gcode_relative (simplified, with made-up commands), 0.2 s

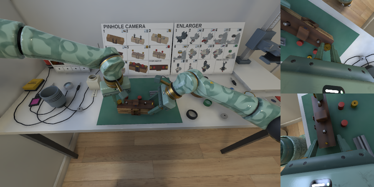R 504 -37 39, 1 61 -79, 100 -1 0, 62. L 505 111 67, 0 1 -100, -33 95 0, 21. Base. Head 2 49. Camera 204 3 473, 65 2 -76, 4 -100 0

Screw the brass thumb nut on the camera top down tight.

T2 G91 G1 X0.0 Y0.0 Z0.0 A0.0 B0.0 C0.0 S32.9
